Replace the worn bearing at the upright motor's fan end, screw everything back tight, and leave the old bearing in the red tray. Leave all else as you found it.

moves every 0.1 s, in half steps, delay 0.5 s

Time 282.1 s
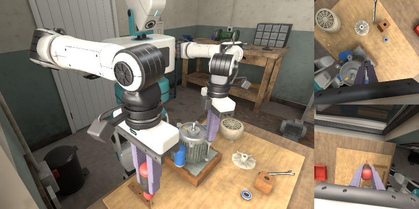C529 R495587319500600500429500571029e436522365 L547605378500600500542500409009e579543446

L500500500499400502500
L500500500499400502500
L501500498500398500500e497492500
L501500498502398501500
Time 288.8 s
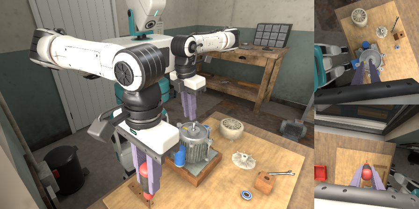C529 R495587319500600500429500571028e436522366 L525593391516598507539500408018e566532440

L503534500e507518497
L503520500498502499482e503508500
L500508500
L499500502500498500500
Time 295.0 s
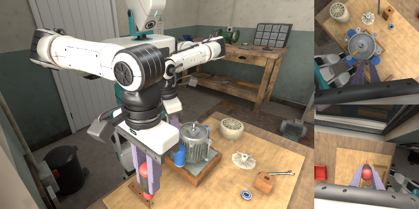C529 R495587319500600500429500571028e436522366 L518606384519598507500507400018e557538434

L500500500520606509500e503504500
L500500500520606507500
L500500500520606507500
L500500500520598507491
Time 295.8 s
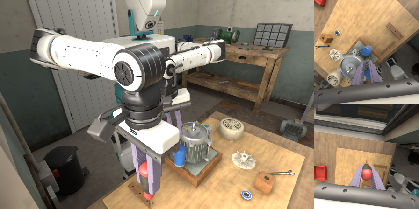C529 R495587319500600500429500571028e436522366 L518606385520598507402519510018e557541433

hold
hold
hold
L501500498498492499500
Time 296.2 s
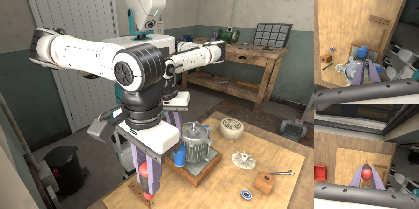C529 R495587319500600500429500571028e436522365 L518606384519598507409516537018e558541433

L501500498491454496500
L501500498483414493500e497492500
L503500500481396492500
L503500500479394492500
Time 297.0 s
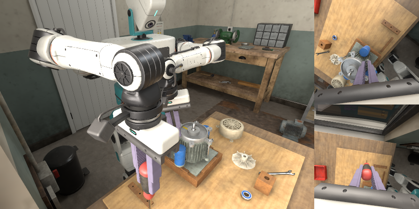C529 R495587319500600500429500571028e436522365 L517606385519598508403520483010e557540433

L503502500480394491500e499488504
L503502500480394491500
L502502501480394491500
L502502501480394491500e498488503
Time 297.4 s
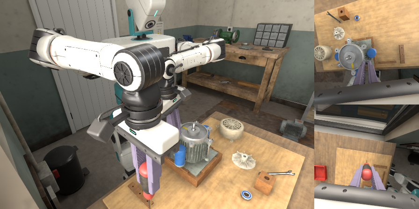C529 R495587319500600500429500571028e436522365 L517606384519598507448516416010e557539434

L502500501479394492500
L502500501479394492500
L502500501481394492500
L502500501481394492500e493488500
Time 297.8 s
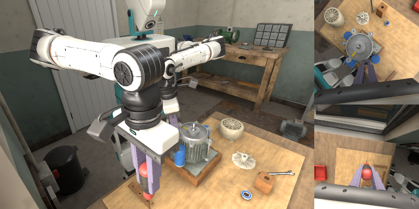C529 R495587319500600500429500571028e436522365 L517606384519598507526501404010e557537434

L502500501480394491500
L502502501479394492500
L502502501479394492500e496486502
L502502501480394491500
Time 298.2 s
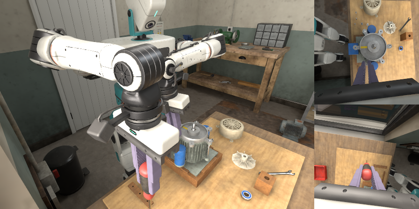C529 R495587319500600500429500571028e436522365 L517606384519598507588486454010e556535434

L502502501480394491500
L502502501479394492500e493484503
L502502501479394492500
L502502501481394492500
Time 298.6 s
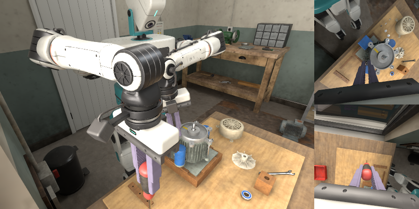C529 R495587319500600500429500571028e436522365 L517605384519598507592480534010e556532435

L502502501481394492500e490482503
L502502501481402492500
L502502501486440495500
hold
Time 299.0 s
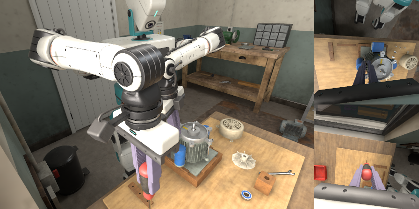C529 R495587319500600500429500571028e436522365 L517605384519598506536487592010e554529435

L502500501500496500500
hold
hold
L502500501501502498508
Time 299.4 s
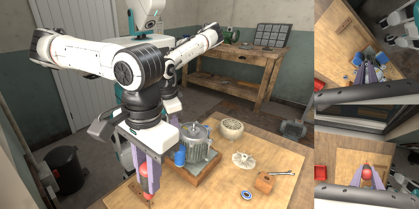C529 R495587319500600500429500571028e436522365 L517606384519598507471499596010e553526436

hold
hold
hold
L500500500502508501500
L500500500509546504500
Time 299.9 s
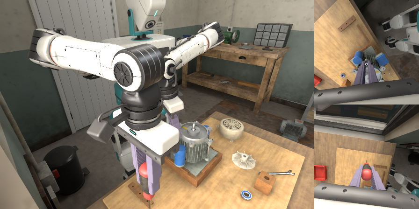C529 R495587319500600500429500571028e436522365 L517606384519598507469499595010e553526436

L500500500517586507500e507514497
L500500500520602507500
L500500500520606507500e504510498
L497500500521606508500
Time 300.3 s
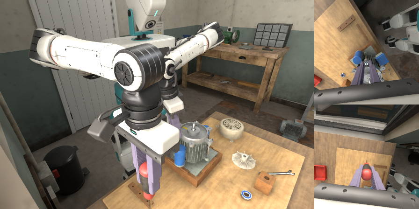C529 R495587319500600500429500571028e436522365 L518606385520598507470499595018e553526436

L500500500521606508500
L500500500521606508500
L500502500521606508500e504512498
L500500500520606507500
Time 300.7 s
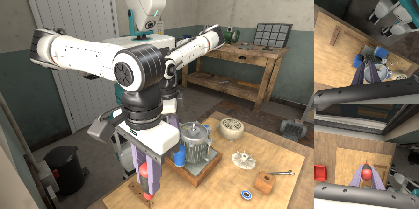C529 R495587319500600500429500571028e436522365 L518606384520598507533487594018e554529435

L500500500520606507500
L500500500521606508500e501508498
L500500500521604508500
L500500500520604507500
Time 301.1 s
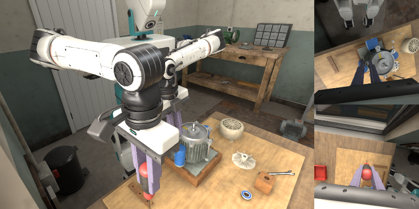C529 R495587319500600500429500571028e436522366 L518606384519598507590480537018e556533435

L500500500521606508500e501508498
L500500500521606508500
L500500500520606507500
L500500500520606507500e501508498
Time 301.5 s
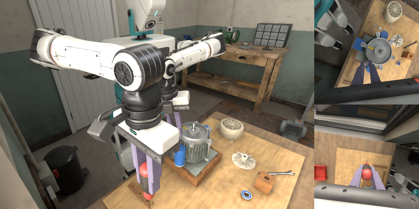C529 R495587319500600500429500571028e436522365 L518606384519598507589485457018e556535434

L500500500521606508500
L500500500521606508500
L500500500521606508500e502504501
L500500500521606508500
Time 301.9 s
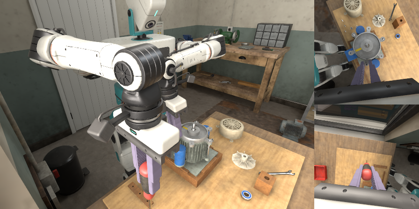C529 R495587319500600500429500571028e436522365 L518606384519598507530501405018e557537434

L500500500519606508500
L500500500519606508500e503504500
L500500500521606508500
L500500500521606508500
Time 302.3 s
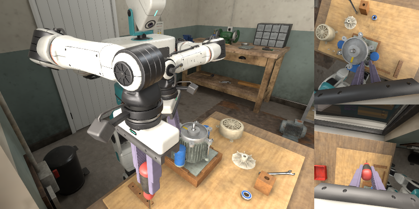C529 R495587319500600500429500571028e436522365 L518606384519598507451516414018e557539434

L500500500520598507491e500502500
L500500500512560504500
L500500500503520502500
hold
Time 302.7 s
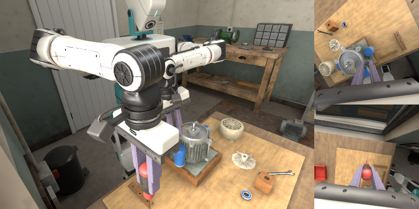C529 R495587319500600500429500571028e436522366 L518606384519598507404520479018e557540433

L500500500498492499500
L500500500491454496500
L500500500483416493500
L502500501480398493500e498492499
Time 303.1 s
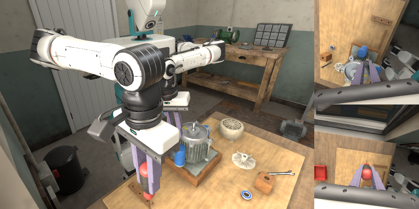C529 R495587319500600500429500571028e436522366 L518606384520598507408516537011e557541433

L503500500479394492500
L503500500480394491500
L503500500480394491500e496492499
L503500500480394491500
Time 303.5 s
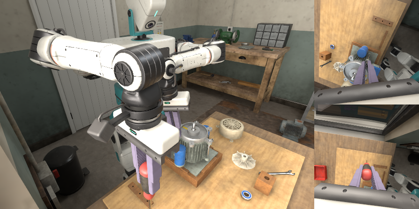C529 R495587319500600500429500571028e436522366 L517606385519598507403518513010e557541433

L503500500480394491500
L503500500480394491500e496486502
L502502501480394491500
L502502501480394491500
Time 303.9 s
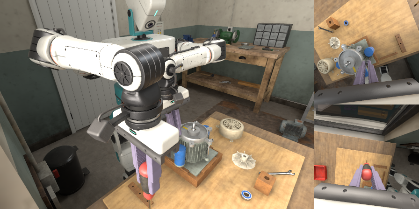C529 R495587319500600500429500571028e436522365 L517606384519598507425519437010e557539434

L502502501479394492500
L502500501479394492500e499488502
L502500501480394491500
L502500501480394491500
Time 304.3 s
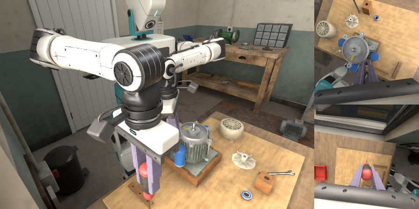C529 R495587319500600500429500571028e436522365 L517606384519598507496508400010e557537434

L502500501479394492500e498488503
L502500501480394493500
L502502501480394493500e496486502
L502502501480394491500
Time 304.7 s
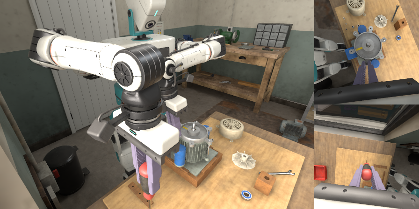C529 R495587319500600500429500571028e436522365 L517606384519598507570491429010e556535434

L502502501480394491500
L502502501479394492500e496486502
L502502501479394492500
L502502501480394491500
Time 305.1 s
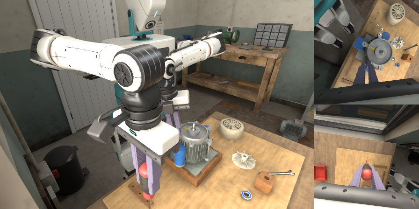C529 R495587319500600500429500571028e436522366 L517606384519598507598481504010e556533435

L502502501481394492500e490484503
L502502501480394493500
L502502501481402492500
L502502501489440495500
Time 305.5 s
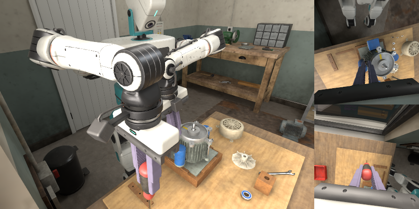C529 R495587319500600500429500571028e436522365 L517605384519598506563483576010e555530435

L502500501497478498500
hold
hold
L502500501500502500508
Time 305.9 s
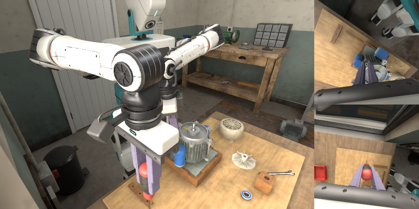C529 R495587319500600500429500571028e436522365 L517606384519598507487496599010e553527436

hold
hold
hold
hold
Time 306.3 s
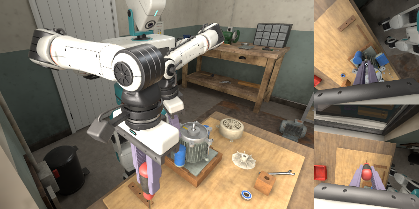C529 R495587319500600500429500571028e436522365 L517606384519598507469499595010e553527436

hold
L498500499500508500500
L500500500508546503500e500500500
L500500500518586505500
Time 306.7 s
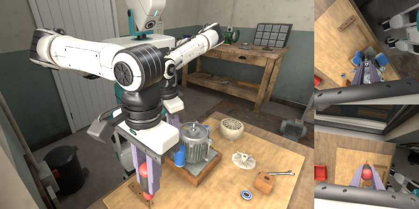C529 R495587319500600500429500571028e436522365 L518606384519598507469499595018e553527436

L500500500521602508500
L500502500521604508500
L500500500520606507500e506510499
L498500499520606507500
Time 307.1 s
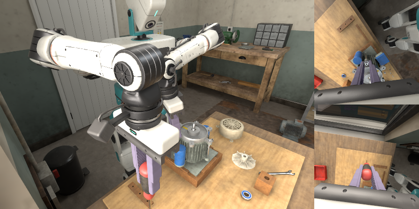C529 R495587319500600500429500571028e436522365 L518606384519598507484496599018e553527436

L500500500521606508500
L502500501521606508500e505514496
L500500500521606508500
L499500502521606508500e501508498
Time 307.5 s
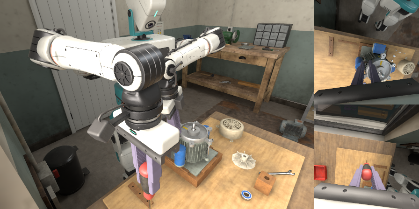C529 R495587319500600500429500571028e436522366 L518606384519598507559483578018e555530435

L500500500520606507500
L500500500520606507500
L500500500521606508500e501508498
L500500500521604508500
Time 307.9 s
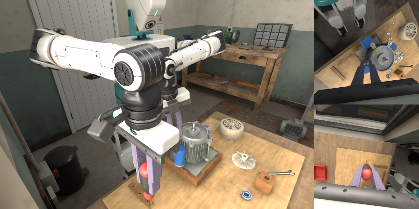C529 R495587319500600500429500571028e436522365 L518606385519598507598480507018e556534434

L500500500521604508500
L500500500521606508500e500508497
L500500500520606507500
L500500500519606508500
